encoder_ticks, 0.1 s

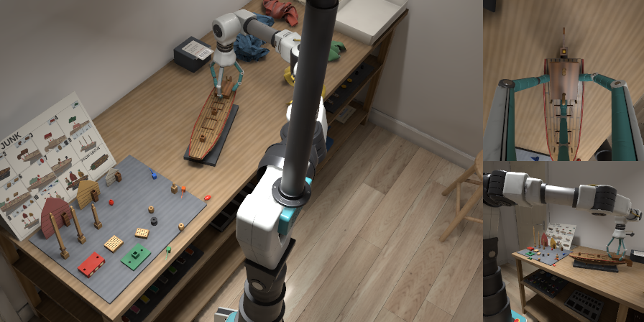R joints 72 73 -80 51 -90 80 -5, 505 -668 97, 1 0 -100, -95 30 -1, 61, tips 0 -37 199, 34 20 199, -29 17 199. Torso joints 405. Base. Camera -233 734 1524, 27 -59 -76, -89 -46 5
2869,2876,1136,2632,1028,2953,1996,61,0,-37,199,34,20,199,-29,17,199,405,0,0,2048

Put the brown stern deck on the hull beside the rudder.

2869,2877,1136,2633,1028,2953,1996,65,0,-40,200,36,22,199,-31,18,199,405,0,0,2048
